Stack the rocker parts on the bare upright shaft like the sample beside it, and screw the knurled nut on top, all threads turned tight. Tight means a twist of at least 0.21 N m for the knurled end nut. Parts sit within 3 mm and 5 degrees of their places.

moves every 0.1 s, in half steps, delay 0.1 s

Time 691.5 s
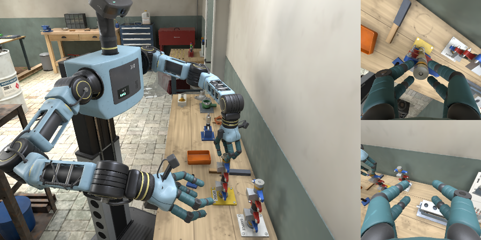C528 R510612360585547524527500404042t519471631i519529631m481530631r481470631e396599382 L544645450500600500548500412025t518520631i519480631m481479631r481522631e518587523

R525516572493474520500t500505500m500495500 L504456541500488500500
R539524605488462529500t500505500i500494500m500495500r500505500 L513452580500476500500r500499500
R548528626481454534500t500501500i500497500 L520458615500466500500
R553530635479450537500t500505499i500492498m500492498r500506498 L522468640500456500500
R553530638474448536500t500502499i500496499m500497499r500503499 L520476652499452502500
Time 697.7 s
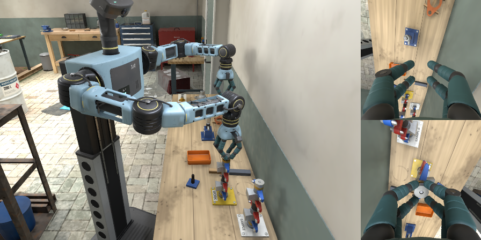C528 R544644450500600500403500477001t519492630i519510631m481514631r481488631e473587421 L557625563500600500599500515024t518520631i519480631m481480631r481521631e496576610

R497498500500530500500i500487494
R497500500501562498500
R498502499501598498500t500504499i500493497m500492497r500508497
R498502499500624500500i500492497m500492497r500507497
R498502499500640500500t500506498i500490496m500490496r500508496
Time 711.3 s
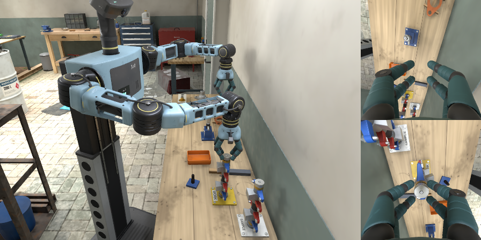C528 R544645450499600500400499496018t519483631i519517631m481517631r481483631e473588421 L557625563500600500599500515024t518520631i519480631m481480631r481521631e496576610

R496498499501456498500t500505500i500495500m500495500r500505500
Rt500505500i500495500m500495500r500505500
Rt500505500i500495500m500498500r500505500
Rt500505500i500494500m500501500r500501500
Rt500505500i500494500
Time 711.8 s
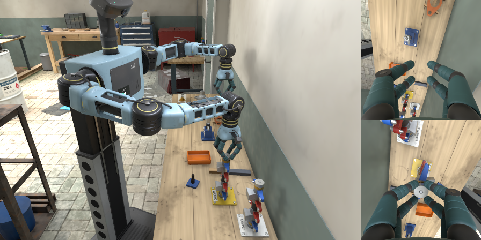C528 R544645450500600500403500477008t519489631i519513632m481514632r481487632e472588421 L557625563500600500599500515024t518520631i519480631m481480631r481521631e496576610

R498500499498506499500t499500500i500493500
R497500500500530500500i500493499
R497500500500562500500t500505498i500491496m500491497r500509497
R497500500500598500500t500511495i500486492m500483493r500516493e500500506
R497500500500624500500t500515493i500481488m500478490r500521490
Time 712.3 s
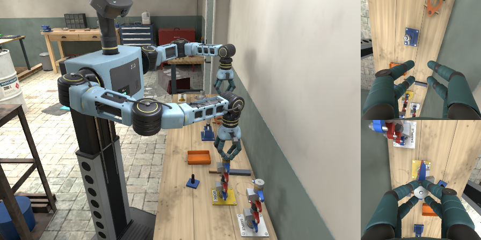C528 R544645450500600500400500498001t519491631i519508632m481514631r481488631e473588421 L557625562500600500599500515024t518520631i519480631m481480631r481521631e496576610

R497498500500640500500i500482490
R497498500500646500500t500509496
R498502499500646500500t500508496i500484491m500485493r500514493
R498502499501648498500i500483491r500515493e502506504
R500502500501648498500
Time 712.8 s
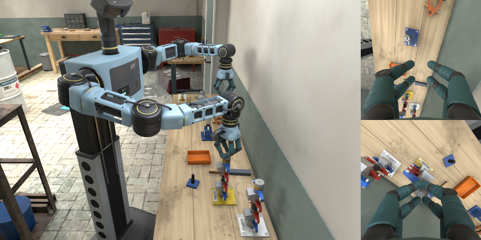C528 R544645450500600500453500588000t519495629i519506630m481509630r481493629e472589421 L556625563500600500599500515024t518520631i519480631m481480631r481521631e496576610

R500502500501648498500
R500502500500648500500
R501502498500648500500r500515492
R501502498500648500500e502506510
R501502498501648498500
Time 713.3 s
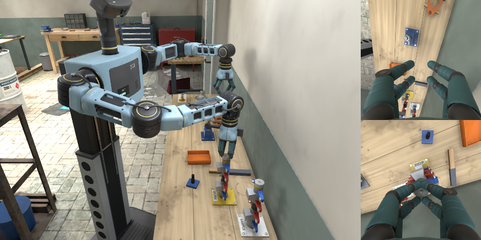C528 R543645450500600499554501584000t519495629i519506630m481509629r481492630e472591422 L556625563500600500599500515024t518520631i519480631m481480631r481521631e496576610

R501502498501648498500
R500502497501648498500
R500502497501648498500
R500502497501648498500e499508504
R500502497501648498500
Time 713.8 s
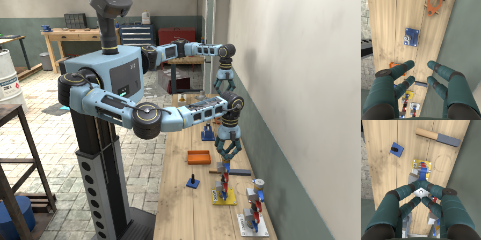C528 R544645451500600499600500494000t519495629i519506630m481509629r481492630e472593423 L557625563500600500599500515024t518520631i519480631m481480631r481521631e496576610

R500502497501648498500
R500502497501648498500
R498502496501648498500
R498502496501648498500e500510506
R498502496500648500500
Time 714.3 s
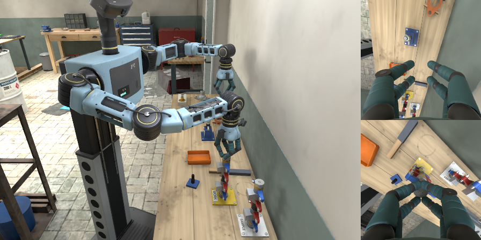C528 R544645450500600500544500410000t519495629i519506630m481509629r481492629e472596424 L557625563500600500599500515024t518520631i519480631m481480631r481521631e496576610

R498502496500648500500
R497502497498644499500i500484491
R497502497498624499500t500503498i500491494m500491495r500509495
R497502497498598499500t500493501i500504499m500502500r500497500
R497502497500562500500t500486502i500513501m500510502r500489502
